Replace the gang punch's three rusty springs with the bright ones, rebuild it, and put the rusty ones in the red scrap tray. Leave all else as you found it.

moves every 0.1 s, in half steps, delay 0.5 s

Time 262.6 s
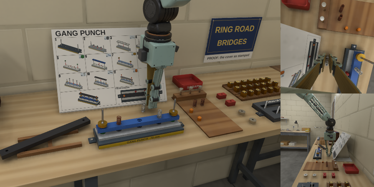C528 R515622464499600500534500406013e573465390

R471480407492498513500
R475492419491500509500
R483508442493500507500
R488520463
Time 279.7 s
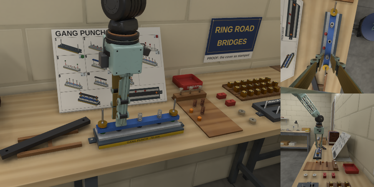C528 R487611422499600500535500406031e558451364

R575490579
R575492577
R573496578502502498500
R573496578
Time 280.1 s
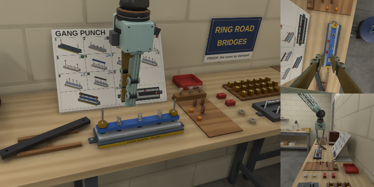C528 R495598430498600500535501406031e567444365

R573494578
R575496577502500498500
R573498578
R573506578
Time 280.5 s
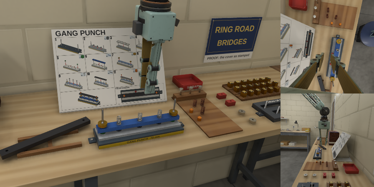C528 R511596447498600499535500406031e576444374

R571514576504500497500
R565532567
R555546556
R538554539
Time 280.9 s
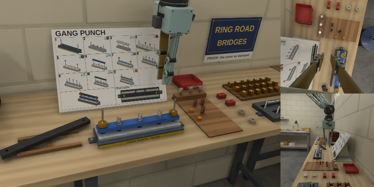C528 R526594464498600499534500406031e585447383

R522552523
R507540509
R503528504
hold
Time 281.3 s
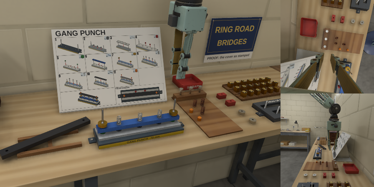C528 R541597480499600499534499406031e592452393

hold
hold
hold
R500502500
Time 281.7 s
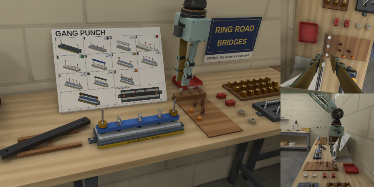C528 R546608486499600499534499406031e593459399

hold
R500504500
R500514500
R498526500
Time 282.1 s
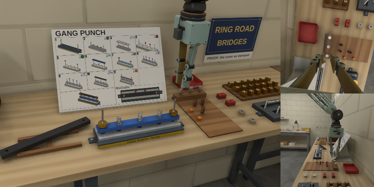C528 R546609486500600500534500406031e593459399

R498530500
R500522500
R500512500
hold
hold
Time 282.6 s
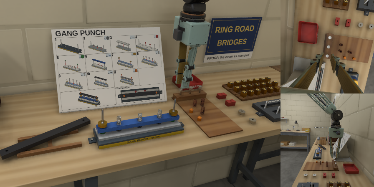C528 R546611486500600500534500406031e593460400

R502500500500500500468
hold
R500500500
hold
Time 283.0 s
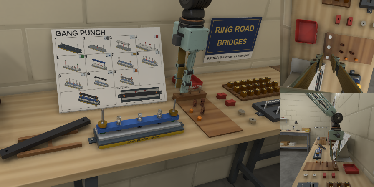C528 R546615486500600500534500406031e592462401

hold
hold
hold
hold
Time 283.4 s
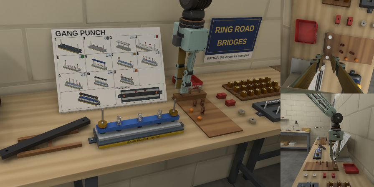C528 R546615486500600500534500406027e592462401

R500480500
R500462500
R500454498
R497462496
R491462479
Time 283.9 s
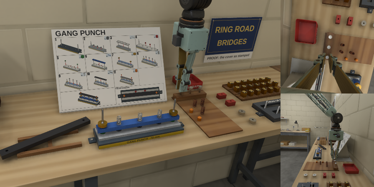C528 R546615486500600500534500406014e592462401

R479456459
R465458433
R455460416
R451466406
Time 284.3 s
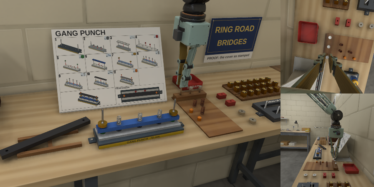C528 R546609486500600501534501406014e593459399

R449468407
R449472405
R451476404
R453482408
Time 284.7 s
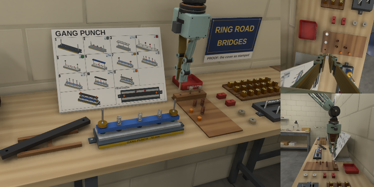C528 R542601478499600501534501406014e592451392

R454486414
R460494425
R469502442
R480512465
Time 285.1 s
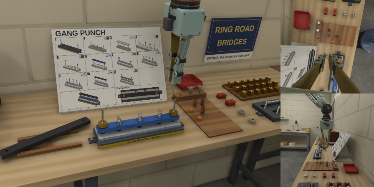C528 R532594458500600502534502406014e587440378

R489518481
R497512492
hold
hold
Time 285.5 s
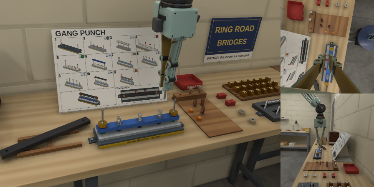C528 R523591439500600502534502406014e583434367

hold
hold
R500520500
R500540500
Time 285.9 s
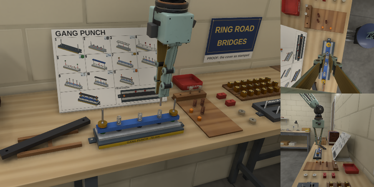C528 R520594434500600500534500406014e581434366

R500554500
R500548500
R500538500
R498526500
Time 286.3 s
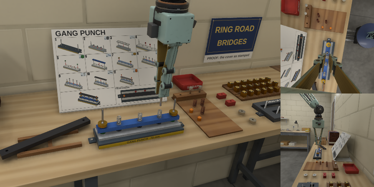C528 R520594434500600500534500406014e581434366

R500510500
hold
hold
hold
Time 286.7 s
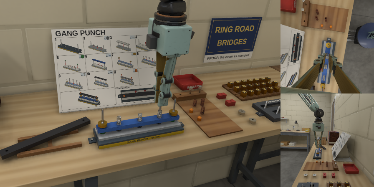C528 R520603434500600500534500406014e578439369

R500504500
R500508500500500500518
R500508500
hold
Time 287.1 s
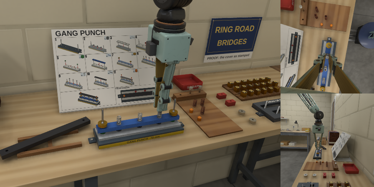C528 R520607434500600500534500406014e577440370

hold
hold
hold
hold
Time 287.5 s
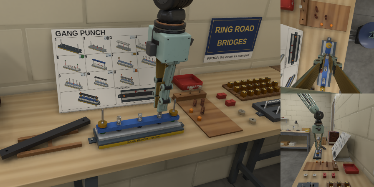C528 R520607434500600500534500406014e577441370

hold
R500478500
R500454502
R510434515
R524436535
R542456560
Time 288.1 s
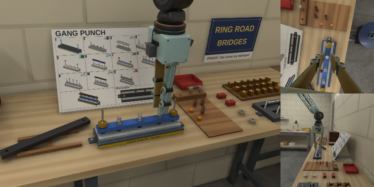C528 R520608434500600500534500406032e577441371

R553478581
R561502590
R563514591
R563520591
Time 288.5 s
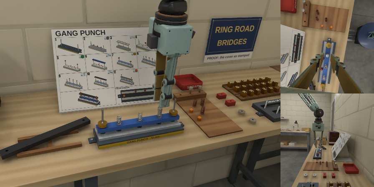C528 R521599435500600501534501406032e580437368

R563524591
R560526588
R560528588
R558530584
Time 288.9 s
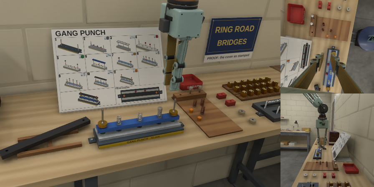C528 R531593450500600500534500406032e587438375

R555534579
R542536562
R532536548
R518530527
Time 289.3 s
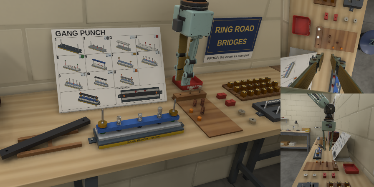C528 R543598469499600499534499406032e593445387

R510522515
R503512504
hold
hold
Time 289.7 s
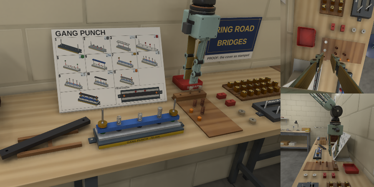C528 R554605486499600498534499406032e598455399

hold
hold
R500516500
R500528500
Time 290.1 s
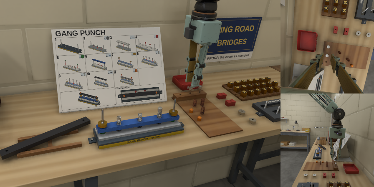C528 R557610490500600499534500406032e599459402

R500532502
R498520502
R500510500
R500506500
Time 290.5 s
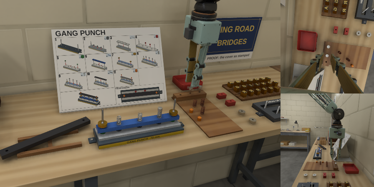C528 R557609490500600500534500406032e599458402

hold
R500500500500500500468
hold
hold
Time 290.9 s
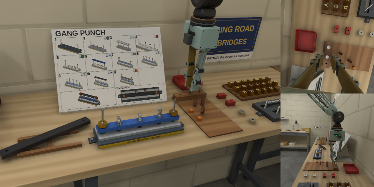C528 R557615490500600500534500406032e598461403

hold
hold
hold
hold
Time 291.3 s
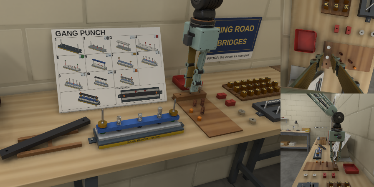C528 R557615490500600500534500406032e598461404

hold
R500480500
R500462500
R500454500
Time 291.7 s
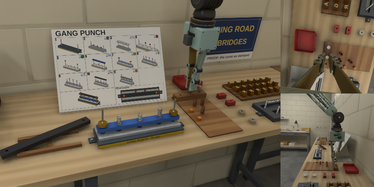C528 R557615490500600500534500406014e598461404

R498462498
R485462484
R470456464
R449456443
R436462429
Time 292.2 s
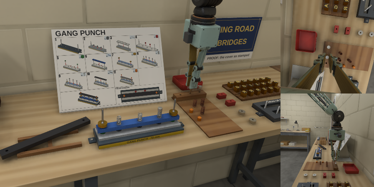C528 R557612490500600500534500406014e599459402

R429472420
R428476416
R427478418
R427480418
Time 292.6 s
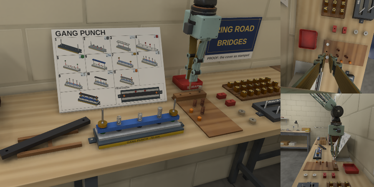C528 R554603486499600500534501406014e599454398

R427482418
R427480418
R429482418
R429484418
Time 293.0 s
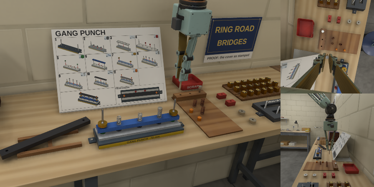C528 R540596470500600502534501406014e591445386

R429488422
R434496425
R444506438
R458514452
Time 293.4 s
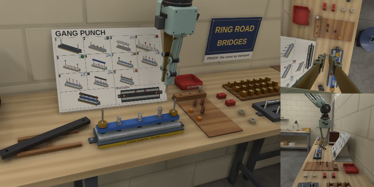C528 R525592452500600501534501406014e584440375

R473518472
R488520486
R497512496
hold
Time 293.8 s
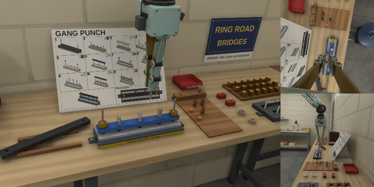C528 R510590435501600501534501406014e576437365

R500498500
hold
hold
hold
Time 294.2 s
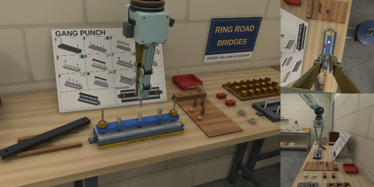C528 R504593428501600501534500406014e572438362

R500520500
R500540500
R500554500
R500550500
R500540500
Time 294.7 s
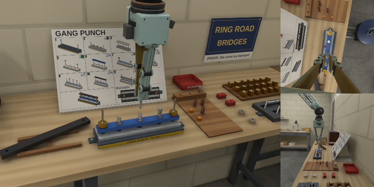C528 R504594428500600500534500406014e572438362

R500526500
R500508500
R500502500
hold
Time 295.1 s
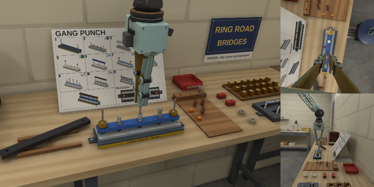C528 R504600428500600500534500406014e570442365

hold
R500504500
R500508500500500500518
hold
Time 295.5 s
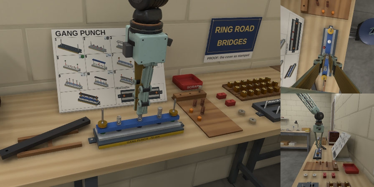C528 R504606428500600500534500406014e568444366

R500502500
hold
hold
hold
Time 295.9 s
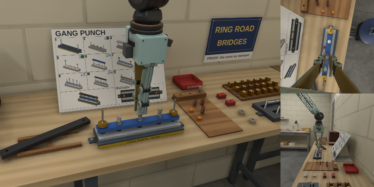C528 R504607428500600500534500406014e568444366

hold
hold
R500476500
R502454502
R517438516
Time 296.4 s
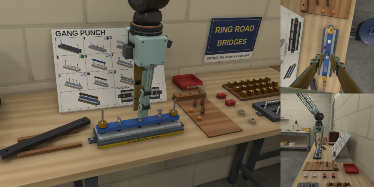C528 R504608428500600500534500406032e568445367

R534444535
R555460556
R570478570
R577498577
R579506579
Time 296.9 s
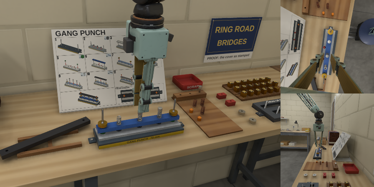C528 R504601428500600501534501406032e569442365

R577510577
R579510577
R577514577
R577514577
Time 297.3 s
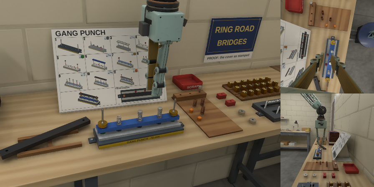C528 R516594441499600500534500406032e578438368

R577514577
R579514577
R577516579
R577520577
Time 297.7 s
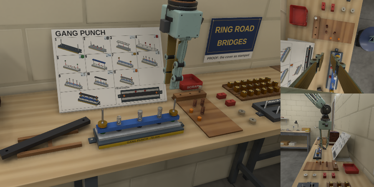C528 R532596457499600499534500406032e587441379

R572522574
R567526566
R553532555
R539532541
